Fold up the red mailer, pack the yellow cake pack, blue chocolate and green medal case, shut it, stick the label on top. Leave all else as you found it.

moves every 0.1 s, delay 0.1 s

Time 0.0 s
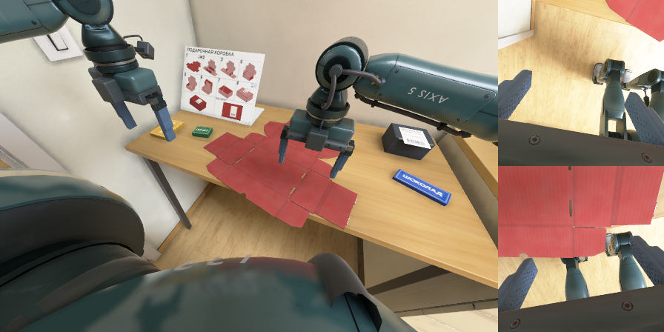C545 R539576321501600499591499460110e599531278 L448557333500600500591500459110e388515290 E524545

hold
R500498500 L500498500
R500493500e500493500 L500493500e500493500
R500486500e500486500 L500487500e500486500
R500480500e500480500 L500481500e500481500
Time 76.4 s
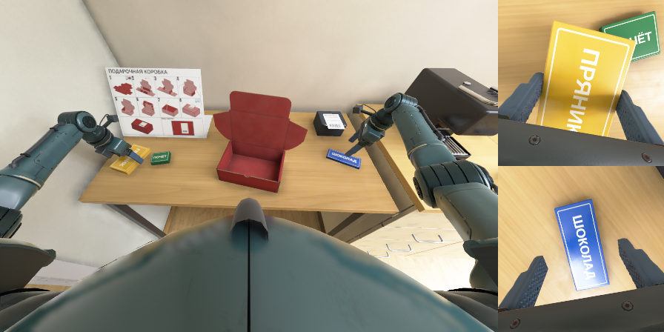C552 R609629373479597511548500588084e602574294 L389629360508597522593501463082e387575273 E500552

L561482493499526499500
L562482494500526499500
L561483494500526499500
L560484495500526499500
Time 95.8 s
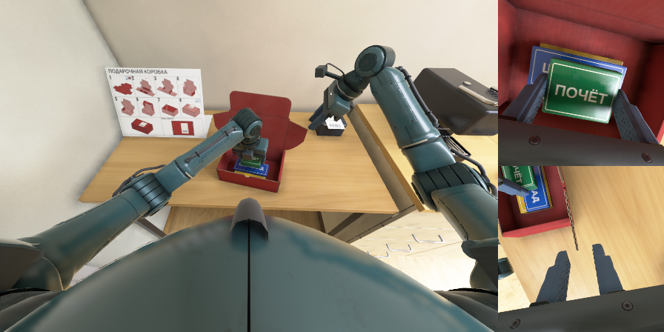C552 R556593365466592517525492596028e602575294 L505628355506597522597500475074e445590297 E500552

L500518500500500500515
L500509500
hold
hold
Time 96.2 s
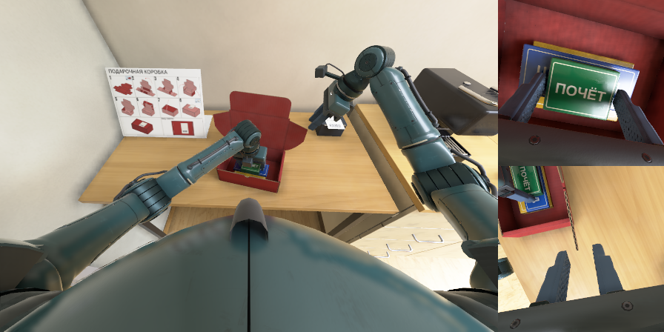C552 R556593365466592517525492596028e602575294 L505636355506597522597500475085e445592296 E500552

hold
hold
R499500500 L500485500
R498500500 L500470500
L500462501
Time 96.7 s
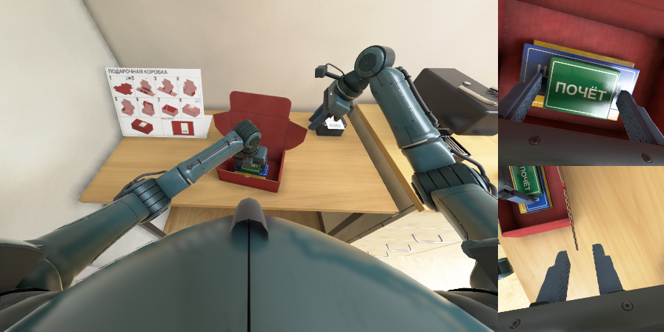C552 R556593365466592517525492596028e602575294 L505634355506597522597500475089e445592296 E500552

L498463502502500499460
L489459509513500497460
L479456515524500494460
L475455517529503494460
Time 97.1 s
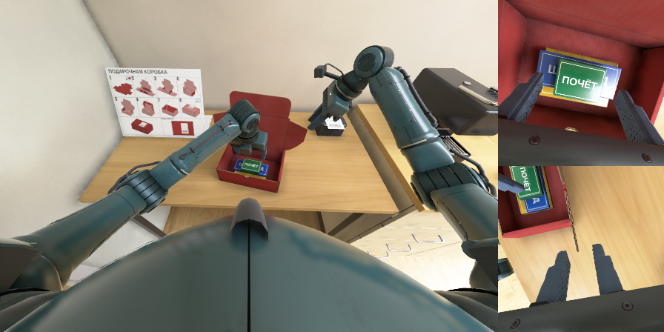C552 R555593365466592517525492596028e602575294 L503617357508595530597500475080e441588298 E500552

L477459516528508496460e458497491
L482467514523516502466e461491494
L486475511517522508500e466486497
L486478510513525513500
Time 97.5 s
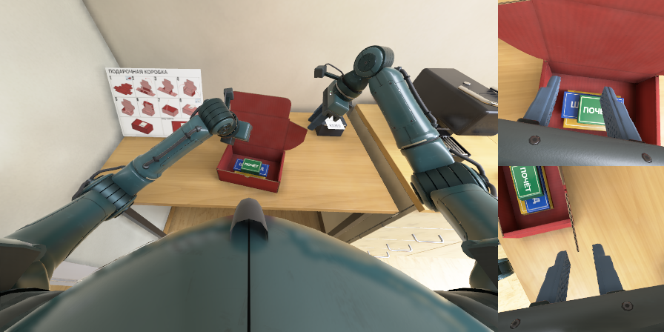C552 R555593365466592517525492596028e602575294 L494600363518576562593507464044e424587295 E500552

L484480510509526515500
L482483511503527517500
L480487513497526518500
L479491515494526517500
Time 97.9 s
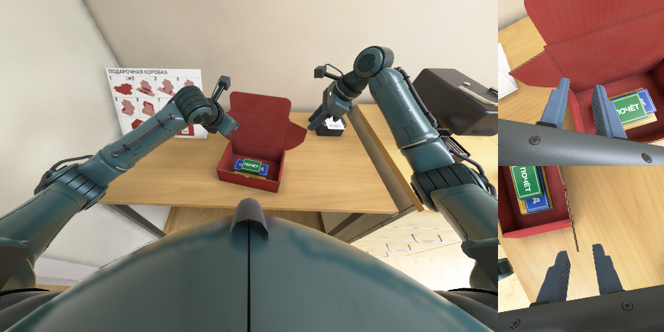C552 R555593365466592517525492596028e602575294 L487591367527573563569531435028e413578297 E500552

L479496515492526516500
L480500517490527516500
L482501519489528515500
L485502521488528513500
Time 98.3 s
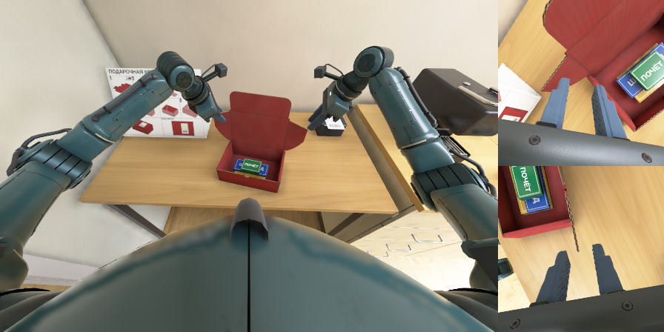C552 R555593365466592517525492596028e602575294 L478589374528586543531534411028e411566302 E500552

L486503521488527512500
L488503518489522509500
L490502515490516506500
L491502513490514505500
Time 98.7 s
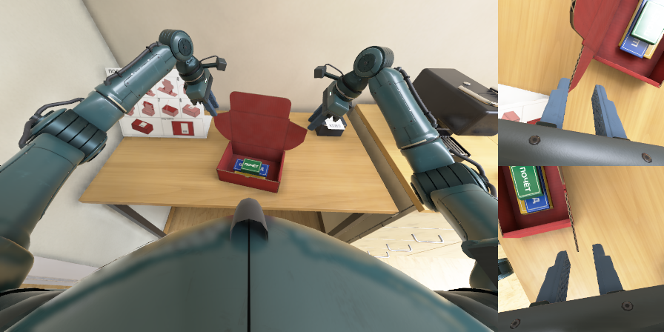C552 R555593365466592517525492596028e602575294 L472589382525595516491519402028e423555310 E500552

L493501510492511504500
L496501505
hold
hold
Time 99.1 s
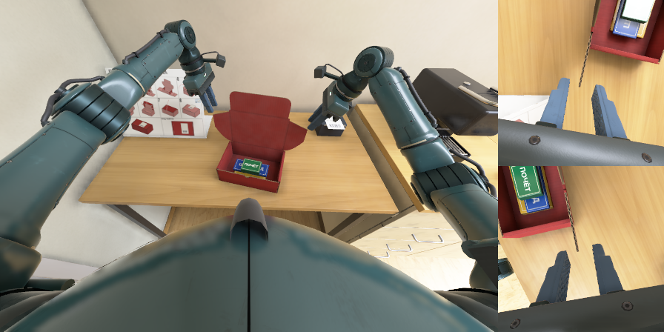C552 R555593365466592517525492596028e602575294 L470589386522597502475508403028e436548314 E500552

hold
hold
R496513503500499500500 L503511500
R491526506500498500486 L505521500500499500486
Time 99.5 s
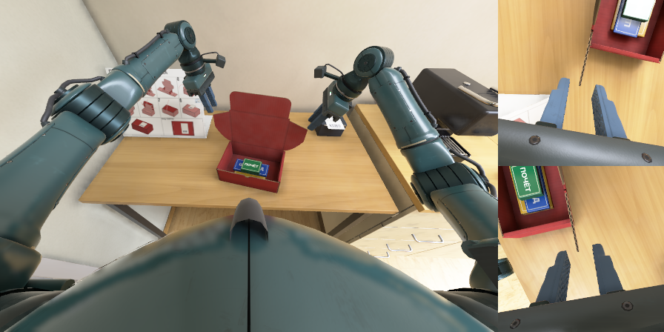C552 R555593365466592517525492596028e602575294 L470589386522598502476508403028e436548314 E500552

R489530506 L507526501
R491524505500499500473 L506523501500500500478
R495514501 L504514499
R498505498501501500500 L500505496
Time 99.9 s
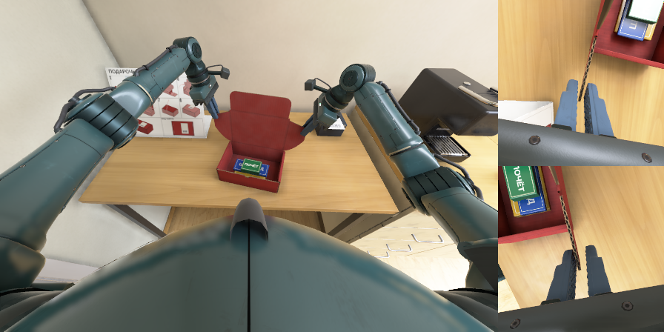C552 R552604367465592516523492597009e599579293 L472599387522598502476508403005e438552314 E500552

R497503493501503500500 L498504492500498499500
R496503488501506500500 L497504487500494499500
R494504485502514501500 L497505483501486498500
R493505484504522501500e506520480 L497505481503478496500
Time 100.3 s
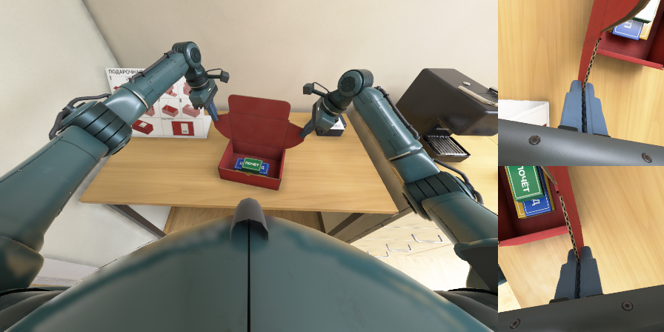C552 R551604364466592518527491596002e600581291 L471599384522597504480509402002e432556312 E500552

R491506483505528502500 L498505480503473495500
R490506483504531504500 L500505480502470494500
R488506484504531505500 L502505481501469493500e475514483
R487507486505531505500 L503505482501469493500
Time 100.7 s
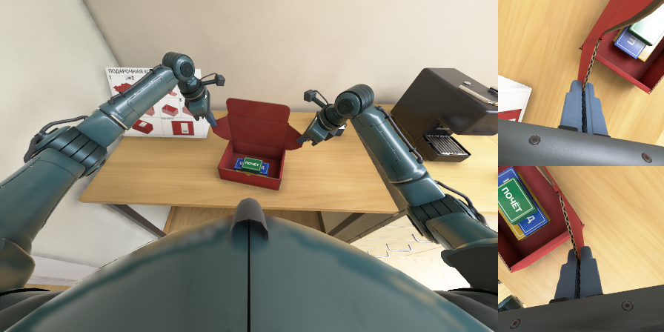C552 R548605357474588538561485577002e603589282 L471600376524595519518515403002e417565305 E500552

R486507487506531506500 L505505482501469492500
R485507488507531507500 L506505483502469492500
R484507490508530508500 L508504485501469492500
R483507492509530508500 L509504486501469491500
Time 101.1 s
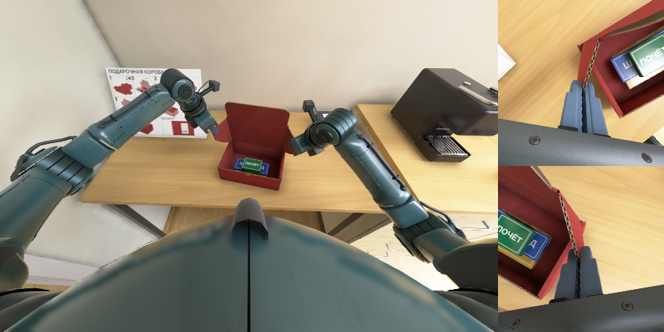C552 R542607352489582556590485540002e597598276 L473603369522591534560515421002e409571298 E500552

R483507494510530508500 L510504488501469490500
R483507495511530508500 L511504489501470489500
R483507497511530508500 L512502491500470489500
R485507498512528507500 L511502492501472489500
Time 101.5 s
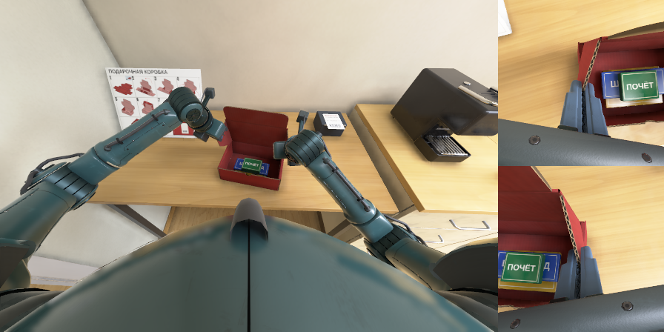C552 R536609350508573567600494495003e583606273 L477605363516587547589507456002e410578295 E500552

R491509497516517502500 L506505492505483491500
R497511494519505496500 L500508491509495494500
R500513493521500493500 L498509490512500496500
R500513493521501493500 L498509491512501496500
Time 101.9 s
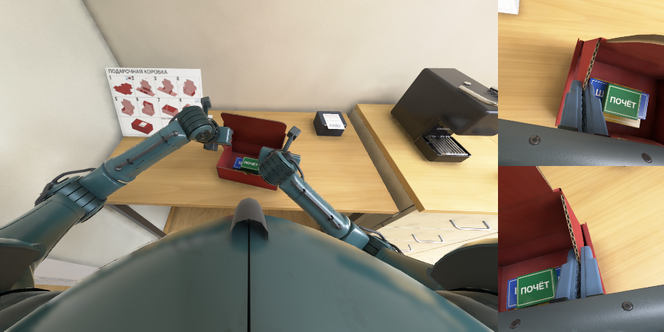C552 R531611348522559578595503470003e575611267 L479608360513580559598498480002e411585290 E500552

R500512495519501493500 L498509492510500496500e486507481
R500509496515501494500 L499507494508500497500
R501506498509501496500 L500503496504501498500
hold
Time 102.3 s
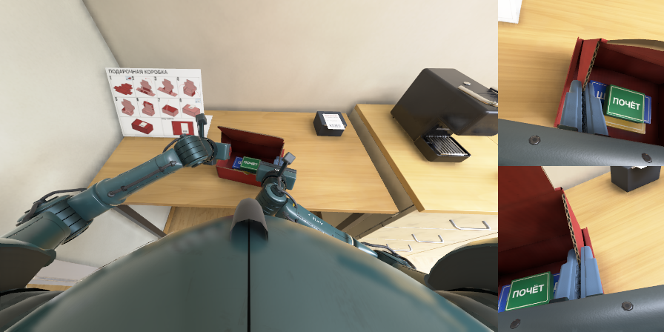C552 R530616346525535590596504472003e580612259 L479612357516567572598498480002e406589282 E500552

L500499498
hold
L500499498498500499511
hold
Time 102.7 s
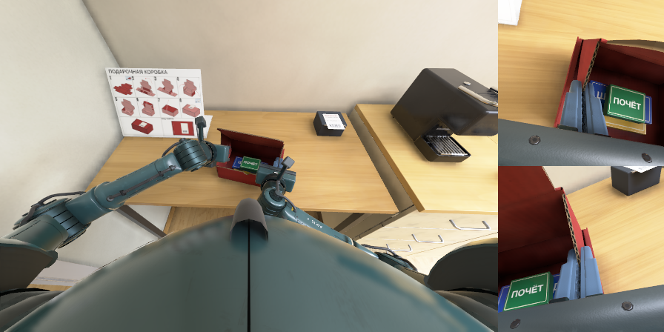C552 R530616345525533591596504472002e581612259 L478613357517566573598498479002e405589281 E500552

hold
hold
L499499498
L495491490
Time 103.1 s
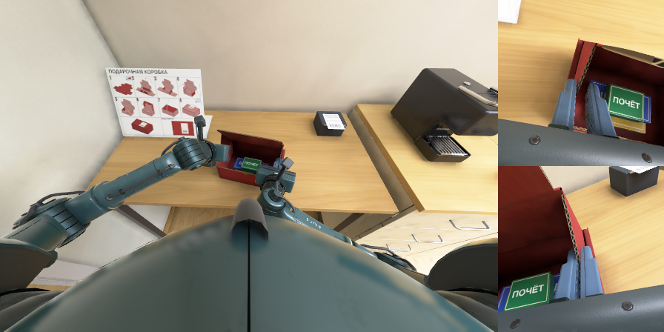C552 R531617345526533591596503471002e580612259 L478612357517567572598497479013e405589281 E500552

L492481481500502501540
L495474475500511508540
L501472473499520515540
L504472472499524519537
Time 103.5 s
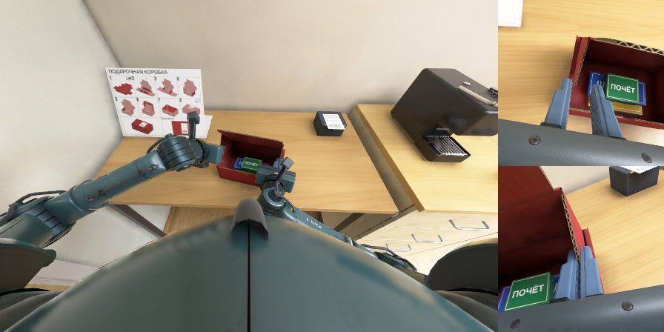C552 R531617345526533591596503471002e580612259 L477604348520569570595504469027e400586280 E500552

L505473473500525519500
L508472476499525519500
L512471479499526520500
L519473488499526520500
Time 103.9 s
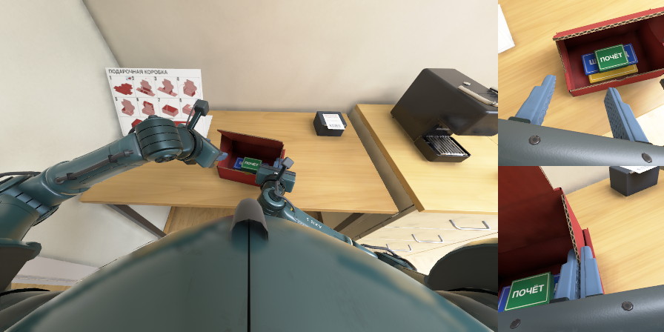C552 R531617345526533591596503471002e580612259 L480591337523576561573528437060e397575286 E500552

L524475498499525520500
L528475507499525519500
L528477513500525519500
L525479518500525519500
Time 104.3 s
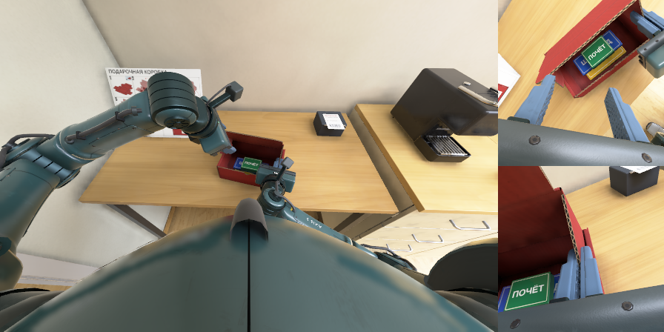C552 R531617345526533591596503471002e580612259 L490580337521583551535542416060e407565300 E500552

L523482523500525519500
L521490528499525519500
L519500533499524518500
L520508541500517512500
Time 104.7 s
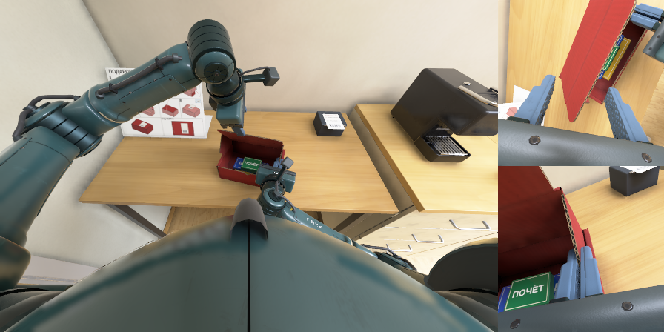C552 R531617345526533591596503471002e580612259 L499574347514589543490544411060e421553310 E500552

L519513543501508506500
L510516521499503502500
L500519495497501501503
L495526483496500501500
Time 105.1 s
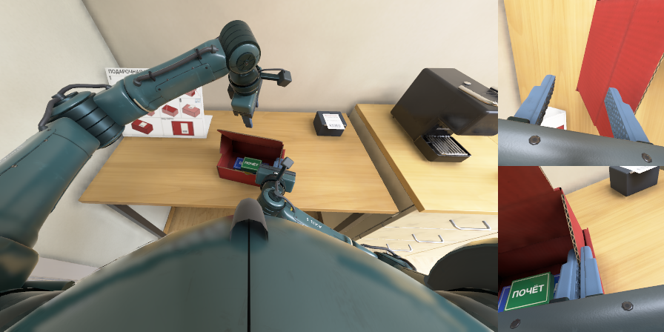C552 R531617345526533591596503471002e580612259 L505580359511591539475541412060e432550313 E500552

L495531484494499502504
L497530490491500502500
L498529496489500503500
L500527501489500503500
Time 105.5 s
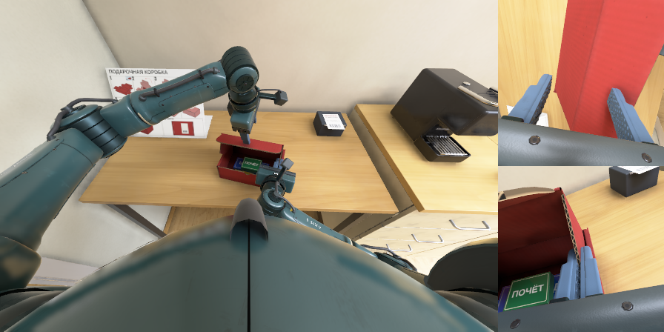C552 R531617346526532591596503471002e580612259 L504591354509595529474530408066e431556312 E500552

L500526503490499503500
L501524504491499503500
L501522504491500503496
R500499499501500500500 L501519504493500502500
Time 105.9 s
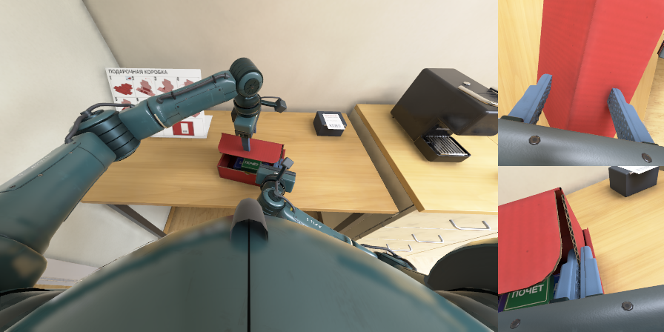C552 R531617346527532591596503471002e580612259 L504600354504599514473514405065e436558313 E500552

R500499499501500500511 L500516503496500501500
R500499500 L500511501
hold
hold
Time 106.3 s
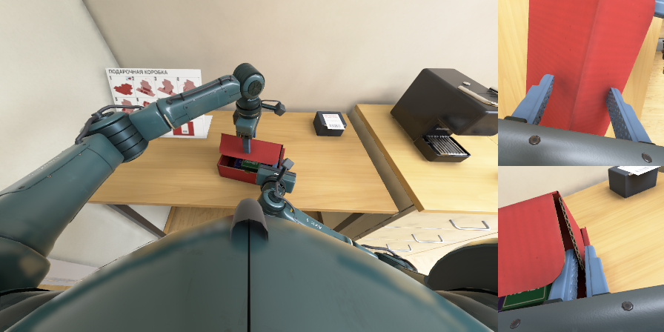C552 R531617346527531591596503471013e581612259 L504604355502600507473508404063e439560313 E500552

R498501498
R494507483
R493514470499499500500e503504483
R508515478495494499500e524497487
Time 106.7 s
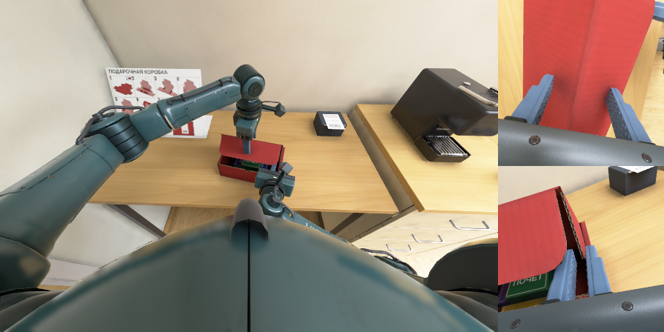C552 R529618341526531591596503471013e580613257 L504604355502600507473508404063e440560313 E500552

R523512497491488499500 L501502501
R521515507491489500500
R510519506493492501500
R502515503
